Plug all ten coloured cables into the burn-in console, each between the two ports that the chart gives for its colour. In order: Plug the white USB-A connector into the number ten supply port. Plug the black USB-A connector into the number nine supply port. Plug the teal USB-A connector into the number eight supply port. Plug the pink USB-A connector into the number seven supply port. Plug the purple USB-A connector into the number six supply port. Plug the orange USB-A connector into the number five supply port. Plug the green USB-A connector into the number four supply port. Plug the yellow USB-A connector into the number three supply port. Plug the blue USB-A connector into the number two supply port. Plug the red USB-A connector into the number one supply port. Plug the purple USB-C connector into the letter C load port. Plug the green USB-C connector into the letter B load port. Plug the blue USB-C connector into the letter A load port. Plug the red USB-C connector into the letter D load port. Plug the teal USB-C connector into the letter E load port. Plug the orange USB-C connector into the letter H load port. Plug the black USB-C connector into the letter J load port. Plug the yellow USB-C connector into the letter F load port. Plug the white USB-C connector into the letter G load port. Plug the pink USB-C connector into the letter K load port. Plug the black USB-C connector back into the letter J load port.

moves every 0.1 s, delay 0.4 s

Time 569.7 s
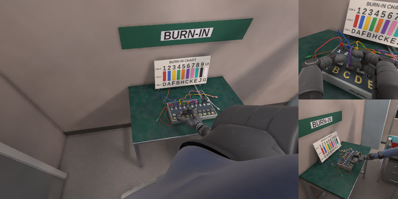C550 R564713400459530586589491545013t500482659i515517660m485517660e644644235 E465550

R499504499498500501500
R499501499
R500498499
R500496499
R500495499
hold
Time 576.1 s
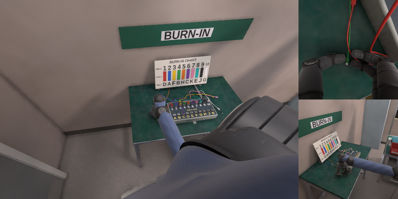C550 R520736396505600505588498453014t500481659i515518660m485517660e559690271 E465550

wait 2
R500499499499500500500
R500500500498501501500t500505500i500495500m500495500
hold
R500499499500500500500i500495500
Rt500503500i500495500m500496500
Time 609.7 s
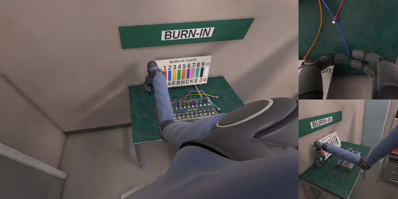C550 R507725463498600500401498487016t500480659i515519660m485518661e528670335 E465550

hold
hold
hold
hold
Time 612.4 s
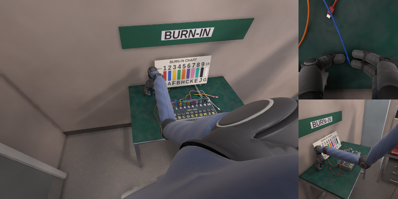C550 R507735464498600499401497488016t500480658i515519660m485518660e530670336 E465550

Rt500499500
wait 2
R501497497
R501496496501499500500
hold
R500498497t500501500
R500499498
hold
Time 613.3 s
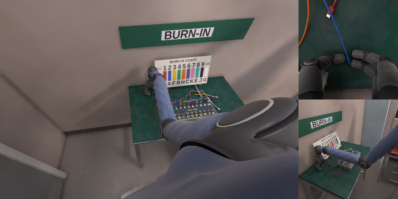C550 R507735464498600499401497487017t500479658i515519660m485519660e530671335 E465550

hold
hold
hold
hold
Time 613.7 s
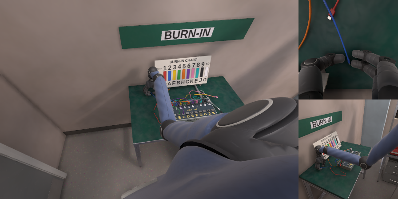C550 R507735463498600499401498487016t500480658i515519660m485519660e530671335 E465550

R500499499500499500500t500504500i500496500m500495500
Ri500495500
Rt500504500i500495500m500495500
Rt500503500i500495500m500495500
Rt500503500i500495500m500495500
Rt500503500i500495500m500495500
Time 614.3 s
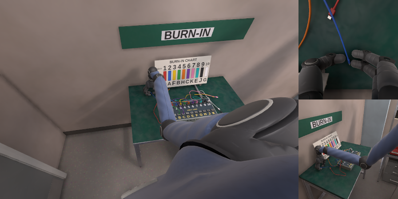C550 R507735463498600499401497486011t500483658i515516660m485516660e530671335 E465550

Rt500499500i500495500m500494500
R500499498i500495500m500500499
R500500498i500495500
Ri500494500
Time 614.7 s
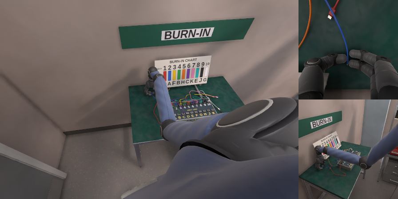C550 R507735463498600499401497486002t500486659i515511660m485511661e530671335 E465550

Rt500502499i500499499m500496499
Rt500504498i500499498m500494498
Rt500506497i500499497m500493498
Ri500498498
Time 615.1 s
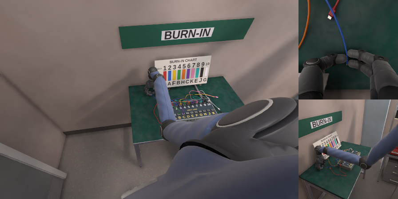C550 R507735463498600499401498486001t500484658i515506661m485511660e530671335 E465550

hold
hold
R500497499t500505498i500497498
R500494499t500506497i500496497m500494497
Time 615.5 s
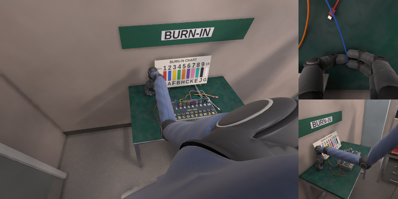C550 R507736463498600499401498486000t500486657i515506659m485508660e530671335 E465550

R499492499i500495498
R499491499t500506497
R500489499
R500488499
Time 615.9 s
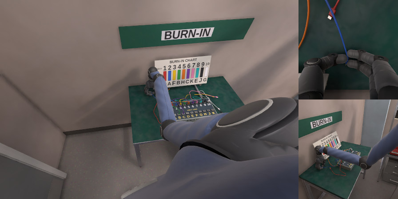C550 R507735463498600499401497486000t500487658i515506659m485508660e530671335 E465550

R500492498
Rt500507497
hold
R499498499m500494497
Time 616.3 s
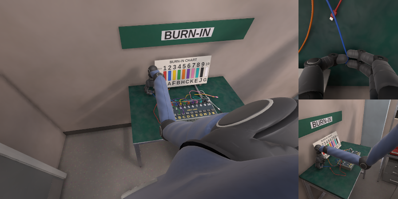C550 R507731463497600499401497486000t500487658i515505659m485507660e529671335 E465550

hold
hold
Ri500495497
hold
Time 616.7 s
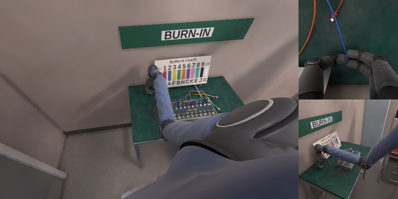C550 R507731463498600499401497486000t500487658i515505659m485507660e529671335 E465550

hold
R498497499502499497500
R496496499504497494500
R495494499506493488500
R493492500509490483500
R491491500511488480500
R490492499512487479500
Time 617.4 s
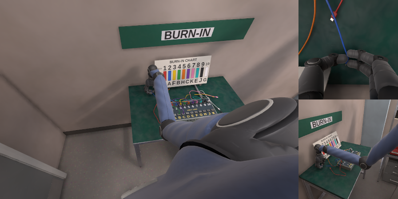C550 R507730463501600501401501485000t500487658i515505659m485507660e532671335 E465550

R490493499512487479500e540478531
R491494498511488481500e531474534
R492493499510489482500
R491493497509489482500
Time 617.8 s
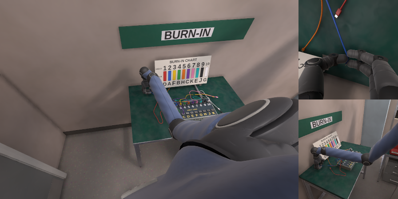C550 R504728464526595516409530472000t500487658i515505659m485507660e551669340 E465550

R490493497509489482500
R490495497509489482500
R492496496509490483500
R493498496509491484500
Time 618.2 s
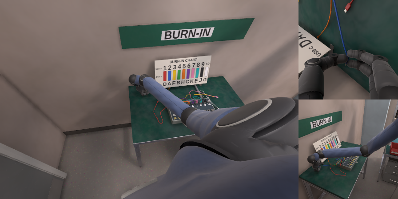C550 R501726464548579538428561465000t500487658i515505659m485507660e563657355 E465550

R494498496507492487500
R496498497504495492500
R498498497501498496500
hold
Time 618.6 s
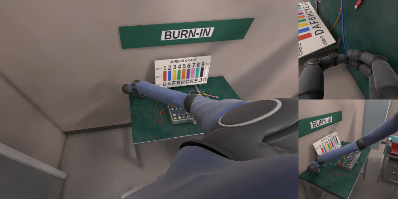C550 R497724463559557557454582466000t500487658i515505660m485507660e563644368 E465550

R499498498500500500500
R500498499
hold
Rt500506497
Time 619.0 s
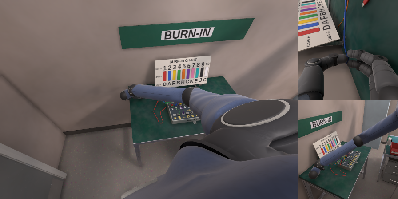C550 R496724463561547564466588468000t500488658i515505659m485507660e561641371 E465550

Rt500501498i500501498m500499498
Rt500494500i500510500m500508500
Rt500490501i500515501m500511500
Rt500490502i500514501m500513501
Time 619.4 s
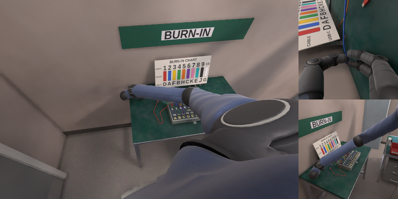C550 R496724463561547564465588468000t500488658i515505660m485507660e561641371 E465550

Rt500494501
Ri500503500m500504500
hold
hold
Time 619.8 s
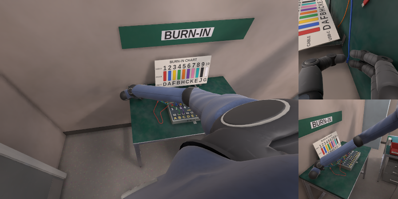C550 R496724463561547563465588468016t500479658i515518660m485517660e561641371 E465550

hold
hold
R498496497
R496493494
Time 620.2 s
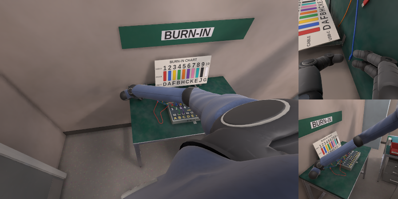C550 R496724463561547563465588468023t500476659i515522660m485521660e561641371 E465550

R493490492
R493489491
R495492494
hold
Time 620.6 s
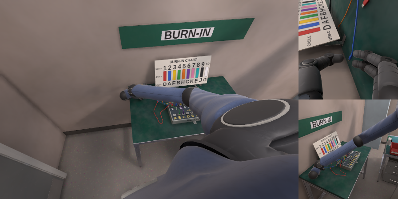C550 R495723462561547563465588468023t500476659i515522660m485521660e562642370 E465550

hold
hold
R500498499500500501500t500503500i500499500m500499500
R500497499498501503500
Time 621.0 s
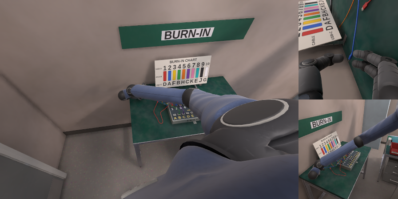C550 R493720460561547564465588468023t500476659i515522660m485521660e562642370 E465550

R500495498495502506500t500506498i500497499m500497499
R500493498490503512500t500501500i500499500m500499500
R501491499487503516500t500504498i500496498m500497498e514527471
R502492500486504518500t500498501i500500501m500500501e507531465
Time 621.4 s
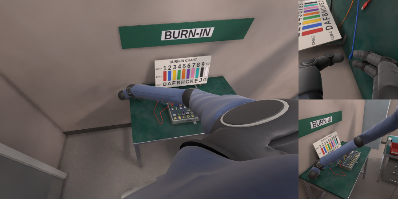C550 R493720460561549563463587467020t500479659i515521660m485521660e562643369 E465550

R503496500486504518500t500501499i500498499m500498499e494534461
R502500499486504518500t500498501i500501501m500501501e481535460
R502502499487504518500i500500501m500500501
R502503500486505518500i500500501m500500501
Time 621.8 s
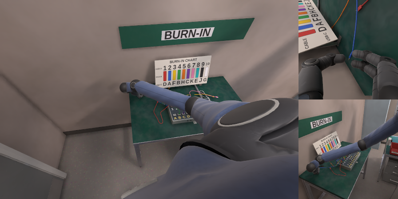C550 R493718460550572548444569455014t500482657i515518659m485518659e566655357 E465550

R502504501485505518500e448521472
R501504501485505519500e445512480
R501504500486505518500e445503490
R500503499488504515500
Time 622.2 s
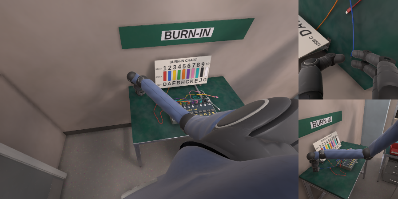C550 R494720460529592527425539447016t500480658i515519660m485519660e553670339 E465550

R499502499491503510500
R498500499495502506500
hold
hold
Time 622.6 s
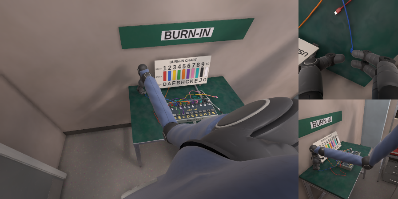C550 R495723460503600504415504448016t500480658i515519660m485519660e529673332 E465550

hold
hold
R500506496
R500515493
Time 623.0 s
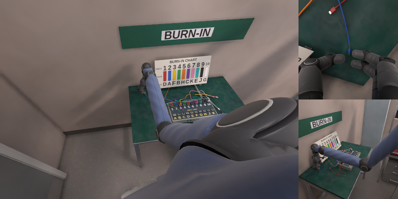C550 R495723459497600499414497449016t500480658i515519660m485519660e525672332 E465550

R500519491
R500516492500499500500
R500513494
R500509497
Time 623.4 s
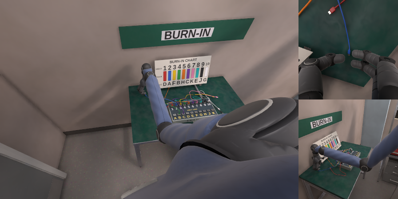C550 R495727458498600499414497449016t500480658i515519660m485519660e525672331 E465550

R500506499
R500503498
R498501495500497500500
R495499491500493500500
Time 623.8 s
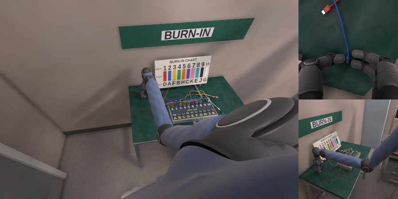C550 R495733456498600499414497449016t500480658i515519660m485519660e526674329 E465550

R494498487500489500500
R493498483500486500500
R493498480500483500500
R493498478500481500500
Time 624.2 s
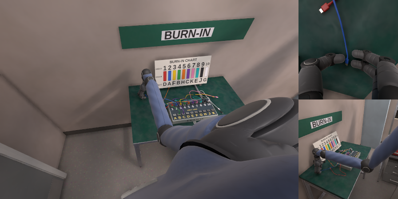C550 R494735455498600498417497445016t500480658i515519660m485518660e526674328 E465550

R494499475500480500500
R494499475500480500500
R496499477500481500500
R498499478500483500500
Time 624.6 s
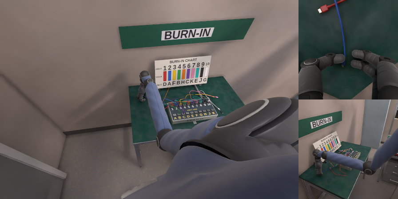C550 R491735447498600498433497426016t500480658i515519660m485518660e525677322 E465550

R499499480500484500500
R500499482499485500500
R500499485499488500500
R500498489500491500500
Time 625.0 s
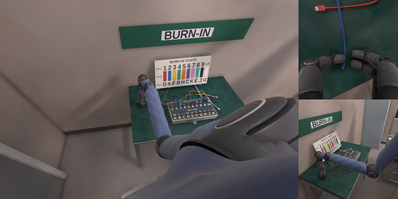C550 R489735437499600498456498410016t500480658i515519660m485518660e524680314 E465550

R501498493500495500500
hold
hold
hold
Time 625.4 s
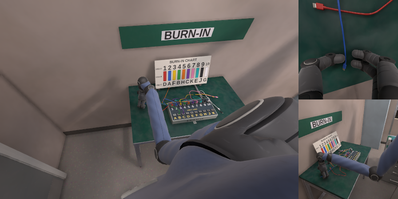C550 R490735431499600498474498403016t500480658i515519660m485518660e523682308 E465550

R500499500t500505501i500495500m500495500
R500500501
Rt500505500i500494500m500495500
Rt500504500i500494500m500495500
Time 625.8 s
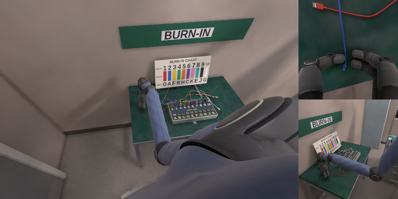C550 R490735431499600498475497403016t500480658i515519660m485518660e522682308 E465550

Rt500504500i500494500m500495500
Ri500494500m500495500
Rt500504500i500494500m500495500
Rt500504499i500494499m500495499
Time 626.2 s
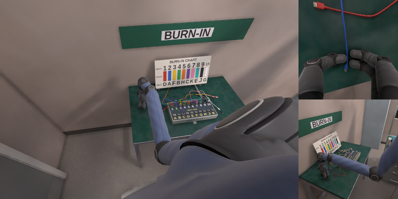C550 R490735431499600498475497403005t500486659i515512661m485513660e522682309 E465550

Rt500505499i500495499m500494499
Rt500505499
Rt500502498i500497498m500499499
Rt500504497i500495497m500497498
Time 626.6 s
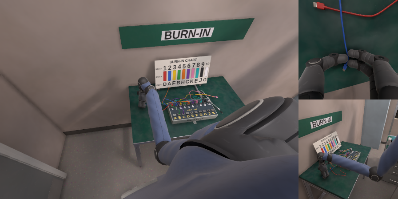C550 R490735432499600498475497403000t500489659i515507661m485508661e522682309 E465550

R500499499t500506496i500494496m500496497
Ri500494497
hold
hold
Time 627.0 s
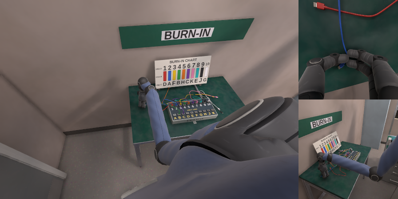C550 R490735432499600498475497403000t500490659i515506661m485506660e522682309 E465550

hold
R498495500501502499500
R495491503502503499500
R491486508502503500500
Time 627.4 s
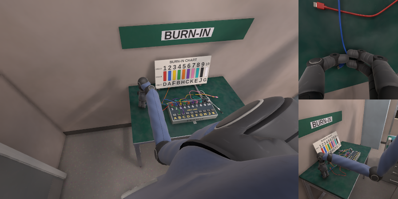C550 R490735432499600498475497403000t500490659i515506661m485505660e522682309 E465550

R488482512501503500500
R484481515500503500500
R483482518500503500500
R482484519500503500500
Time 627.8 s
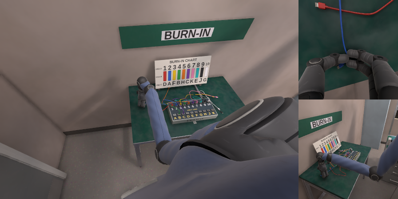C550 R488733434500600499472500404000t500490659i515506661m485505660e523681310 E465550

R482486520501503500500
R482488521501503500500
R483491522
R483492523500502500500
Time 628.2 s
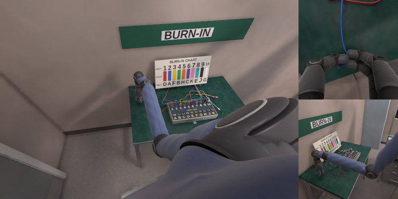C550 R481726441500600499467499405000t500490659i515506661m485505660e519677319 E465550

R482494523500502500500
R485496521501502501500
R488498518501502501500
R491499512
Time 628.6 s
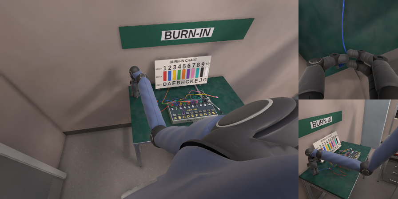C550 R474723451501600499464500407000t500490659i515506661m485505660e516671330 E465550

R494498507
hold
hold
hold
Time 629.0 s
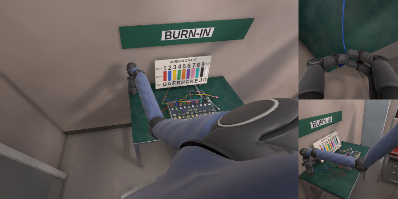C550 R468722459500600499461499408000t500490659i515506661m485505660e514665339 E465550

hold
R500499499
hold
R501499498t500509495i500491496m500494497
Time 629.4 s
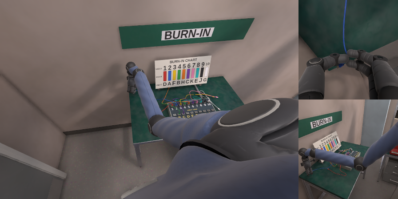C550 R468722460500600500461500408000t500490659i515506661m485505660e514665339 E465550

R503500495t500513491i500488493m500490494
R507503492t500515490i500487492m500489494
R512507488500498500500i500487492
R516510486500497500500
R517513484500497500500
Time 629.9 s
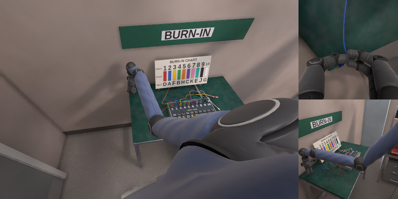C550 R468723460500600500462500408000t500490659i515506661m485505660e514666339 E465550

R514515486500497500500
R511516489
R508513492500499499500
R505509495500499499500
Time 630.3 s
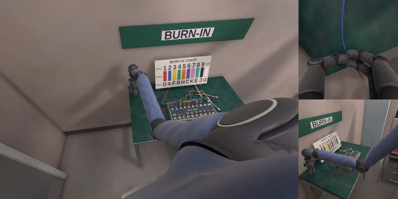C550 R474727455500600500464500407000t500490659i515505661m485505660e518670333 E465550

R503505497500499500500t500513491i500489493m500491494
Rt500504495i500498496m500500497
Rt500493498i500510498m500511499
Rt500488500i500515499m500516500
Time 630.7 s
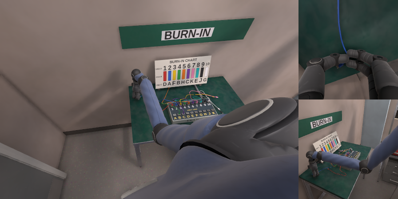C550 R478733452501600500467500406000t500490659i515505661m485505660e521672330 E465550

Rt500486501i500516501m500516502
Rt500492501i500509501m500509501
Ri500503501m500503501
hold
